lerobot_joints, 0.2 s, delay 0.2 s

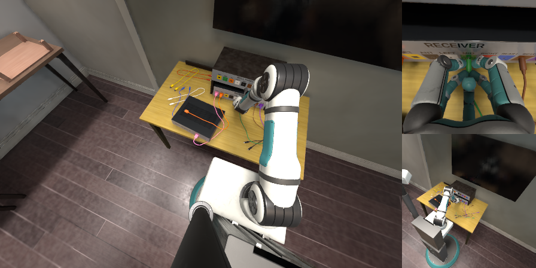R joints -19 55 103 28 -25 130, 708 174 812, 71 3 -70, -54 -62 -58, 19, tips 0 -22 147, 21 -7 146, 3 9 143, 12 -17 93, -9 -1 143. Torso joints 714. Base. Camera -3 211 1637, 39 16 -91, 37 -93 0
{"j1.pos": -19.2, "j2.pos": 55.0, "j3.pos": 103.4, "j4.pos": 27.9, "j5.pos": -25.4, "j6.pos": 130.0, "grip.pos": 12, "thumb_x.pos": 0.0, "thumb_y.pos": -22.2, "thumb_z.pos": 146.8, "index_x.pos": 21.0, "index_y.pos": -6.7, "index_z.pos": 146.5, "middle_x.pos": 3.3, "middle_y.pos": 8.7, "middle_z.pos": 142.8, "ring_x.pos": 12.2, "ring_y.pos": -17.0, "ring_z.pos": 93.1, "little_x.pos": -9.5, "little_y.pos": -0.7, "little_z.pos": 143.1, "t1.pos": 713.5, "forward.pos": 0.0, "left.pos": 0.0, "turn_left.pos": 0.0}

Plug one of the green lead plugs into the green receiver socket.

{"j1.pos": -18.9, "j2.pos": 55.2, "j3.pos": 101.5, "j4.pos": 28.8, "j5.pos": -24.4, "j6.pos": 128.7, "grip.pos": 11, "thumb_x.pos": 0.0, "thumb_y.pos": -22.2, "thumb_z.pos": 146.8, "index_x.pos": 21.1, "index_y.pos": -6.6, "index_z.pos": 146.4, "middle_x.pos": -4.2, "middle_y.pos": -4.9, "middle_z.pos": 132.1, "ring_x.pos": 12.0, "ring_y.pos": -16.7, "ring_z.pos": 93.6, "little_x.pos": 5.3, "little_y.pos": 2.6, "little_z.pos": 133.5, "t1.pos": 713.5, "forward.pos": -0.1, "left.pos": 0.0, "turn_left.pos": 0.0}
